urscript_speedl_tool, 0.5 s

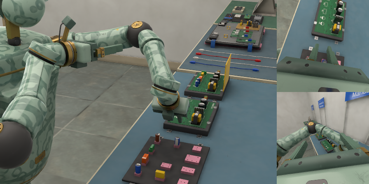R -95 323 1079, 69 6 72, 72 -10 -68, 110. L 129 600 1167, 22 78 59, 94 -1 -34, 28. Base. Camera 1541, 0 40 92, 100 -1 0

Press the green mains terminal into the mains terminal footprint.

speedl(in_tool([0.000, 0.000, 0.000, 0.00, 0.00, 0.00]), a=5) # right
rq_move(0) # right
speedl(in_tool([-0.181, -0.076, -0.089, 0.00, -0.04, 0.01]), a=5) # left
rq_move(190) # left
set_base([0.000, 0.000, 0.000])
